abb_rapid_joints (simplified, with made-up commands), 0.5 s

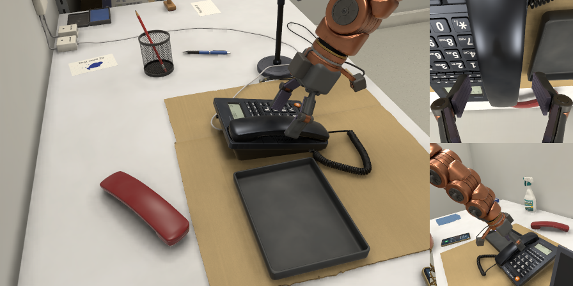R joints 41 10 15 26 -2 8 -57, 491 -375 84, 48 -1 -88, 3 100 0, 77. Torso joints 500. Camera 741 195 556, -15 -74 -65, -97 23 -5
MoveAbsJ [40.8,10.4,14.7,26.2,-1.6,8.2,-57.3], v10, fine, tool0;
g_MoveTo 77.0;
Set_torso [500.0];

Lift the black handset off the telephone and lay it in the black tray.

MoveAbsJ [39.9,11.0,15.0,26.2,-1.5,7.5,-57.3], v30, fine, tool0;
